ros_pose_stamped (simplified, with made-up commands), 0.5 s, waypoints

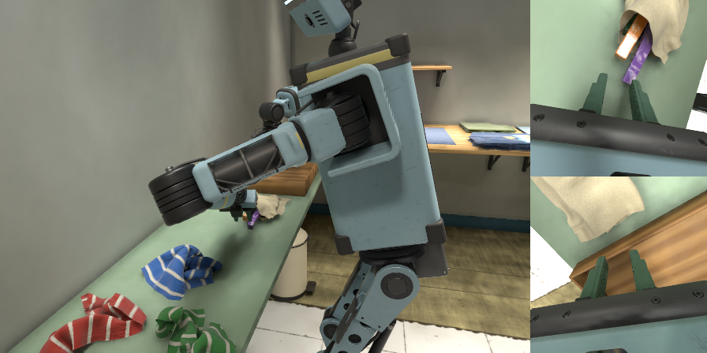R 338 -339 118, 0 0 -100, 96 -29 0, 32. L 347 -16 52, 8 -58 -81, -98 -18 3, 32. Base. Camera -40 988 548, 28 -90 -32, -96 -28 -3
right_pose: {position: {x: 0.3383, y: -0.3388, z: 0.1183}, orientation: {x: 0.803, y: 0.597, z: 0.002, w: 0.001}}
right_gripper: {position: 0.0320}
left_pose: {position: {x: 0.3465, y: -0.0165, z: 0.0516}, orientation: {x: 0.733, y: -0.606, z: 0.225, w: 0.209}}
left_gripper: {position: 0.0323}
base: {forward: 0.0000, left: 0.0000, turn_left: 0.000}

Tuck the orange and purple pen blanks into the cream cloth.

right_pose: {position: {x: 0.3309, y: -0.3156, z: 0.1170}, orientation: {x: 0.918, y: 0.397, z: 0.003, w: -0.001}}
left_pose: {position: {x: 0.3399, y: -0.0227, z: 0.0849}, orientation: {x: 0.886, y: -0.433, z: 0.142, w: 0.083}}
base: {forward: -0.0001, left: -0.0001, turn_left: 0.000}
